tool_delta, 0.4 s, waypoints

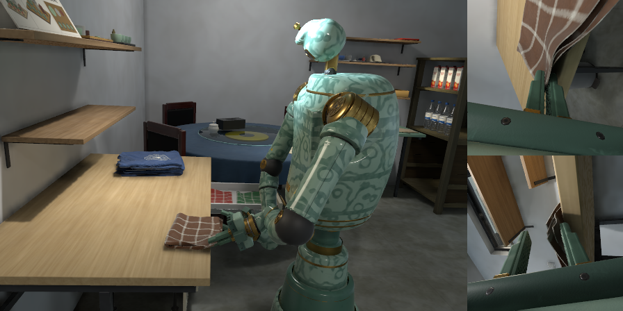R -18 583 1238, -94 -35 -2, -35 94 -2, 41. L -39 572 1037, -90 44 -2, 44 90 2, 4. Base. Camera 1397, 1 26 97, 100 -5 0

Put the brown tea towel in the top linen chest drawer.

R501503508501500500497 L500500500500500500497
